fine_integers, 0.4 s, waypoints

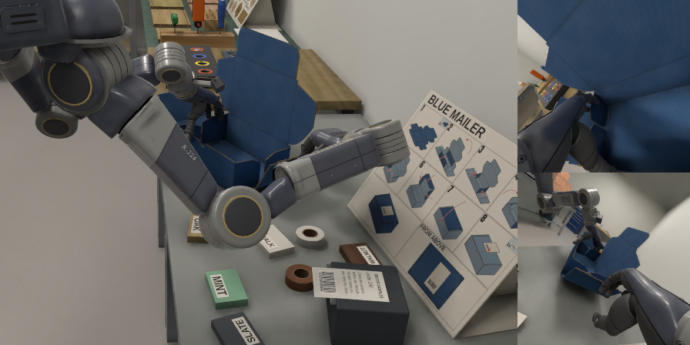R 530 -276 106, 12 39 -91, 27 87 41, 35, tips 14 22 124, 23 72 125, 7 72 125, -10 40 66, -21 40 59. L 527 80 67, 6 3 -100, -92 -38 -7, 96, tips 14 31 111, 21 -121 115, 4 -131 109, -13 -118 114, -27 -112 96. Base. Camera -312 -978 649, 62 64 -45, 74 -67 7
53037,-27601,10615,4514,29823,6347,3455,1442,2208,12396,2331,7171,12516,666,7155,12467,-981,4017,6583,-2107,3952,5895,52693,7980,6750,-25572,17204,-573,9600,1442,3117,11140,2091,-12076,11465,422,-13127,10879,-1260,-11819,11448,-2736,-11231,9642,0,0,0

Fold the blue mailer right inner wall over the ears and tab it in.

53155,-26918,6998,4517,29830,6346,3457,1428,2177,12394,2325,7158,12463,664,7159,12463,-986,4007,6579,-2152,3951,5834,52572,7937,6235,-25736,17317,-335,9600,1542,2917,11240,2098,-12071,11471,359,-12554,11203,-1259,-11808,11450,-2793,-11520,9314,5,5,5
